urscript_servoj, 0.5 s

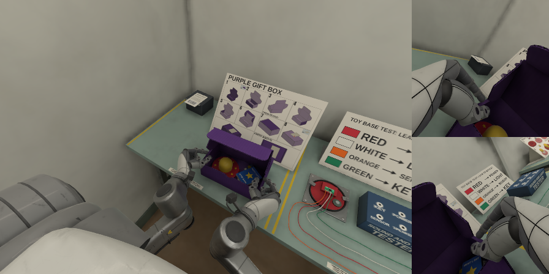R joints 14 5 -71 99 -62 -90 154, 500 67 106, 83 42 -36, 48 -87 10, 3, tips 16 37 134, 17 66 136, 7 47 75, -11 45 67. L joints -23 14 -18 123 -50 -38 131, 493 284 105, 86 -35 -37, -41 -91 -9, 2, tips 16 -37 134, 17 -63 135, 7 -47 74, -11 -45 67. Torso joints 759. Base. Head 33 46. Camera 121 45 659, 59 38 -72, 54 -84 0
servoj([0.2492, 0.0854, -1.2403, 1.7243, -1.0819, -1.5689, 2.6845]) # right
rq_move(248) # right
set_thumb([0.016, 0.037, 0.134]) # right
set_index([0.017, 0.066, 0.136]) # right
set_middle([0.007, 0.047, 0.075]) # right
set_ring([-0.011, 0.045, 0.067]) # right
servoj([-0.3934, 0.2361, -0.3133, 2.1386, -0.8680, -0.6619, 2.2782]) # left
rq_move(250) # left
set_thumb([0.016, -0.037, 0.134]) # left
set_index([0.017, -0.063, 0.135]) # left
set_middle([0.007, -0.047, 0.074]) # left
set_ring([-0.011, -0.045, 0.067]) # left
set_torso([0.759])
set_base([0.000, 0.000, 0.0000])
set_head([0.5755, 0.7964])

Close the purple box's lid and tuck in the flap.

servoj([0.3149, 0.2179, -1.2565, 2.1637, -0.8753, -1.6492, 2.1923]) # right
rq_move(190) # right
set_thumb([0.014, 0.021, 0.135]) # right
set_index([0.016, 0.081, 0.136]) # right
set_middle([0.007, 0.047, 0.080]) # right
set_ring([-0.011, 0.043, 0.071]) # right
servoj([-0.2735, 0.7647, -0.3123, 2.2959, -0.2035, -0.8939, 2.0959]) # left
rq_move(229) # left
set_thumb([0.015, -0.032, 0.134]) # left
set_index([0.016, -0.069, 0.136]) # left
set_middle([0.007, -0.047, 0.080]) # left
set_ring([-0.011, -0.044, 0.070]) # left
set_base([0.000, 0.000, 0.0003])
